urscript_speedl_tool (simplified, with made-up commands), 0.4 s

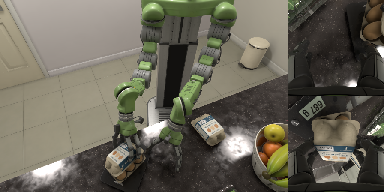R -84 759 357, -3 84 -53, 66 -39 -65, 96, tips 18 -56 148, 18 56 148, -18 50 148, -18 -54 148. L 73 808 347, -30 80 -52, -86 0 50, 126, tips 18 74 146, 18 -74 147, -18 -74 147, -18 74 147. Camera 860, -1 75 66, 100 1 0

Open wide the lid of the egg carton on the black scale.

right: speedl(in_tool([-0.012, -0.022, -0.029, -0.55, -0.01, 0.23]), a=5)
right: rq_move(92)
right: set_thumb([0.000, -0.036, 0.001])
right: set_index([0.000, 0.060, 0.006])
right: set_middle([0.000, 0.048, 0.006])
right: set_ring([0.000, -0.055, 0.006])
left: speedl(in_tool([-0.001, 0.001, 0.000, 0.00, 0.00, 0.00]), a=5)
left: rq_move(0)
left: set_thumb([0.000, 0.000, 0.000])
left: set_index([0.000, 0.000, 0.000])
left: set_middle([0.000, 0.000, 0.000])
left: set_ring([0.000, 0.000, 0.000])
